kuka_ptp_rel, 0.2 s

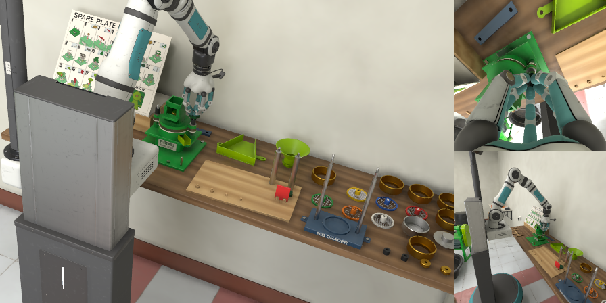R joints 9 21 112 4 47 160, 539 -66 170, 1 5 -100, -99 -13 -1, 13, tips 0 -15 147, 13 -4 146, 7 13 146, -8 12 147, -15 -3 147. Torso joints 703. Base. Camera -1106 -655 1119, 82 22 -53, 34 -93 13

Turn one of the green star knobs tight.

PTP_REL {A1 0.03, A2 -0.11, A3 -0.38, A4 0.02, A5 0.82, A6 1.54}
GRIP(22.0)
SET_little({little_x -0.1, little_y -0.7, little_z -1.0})
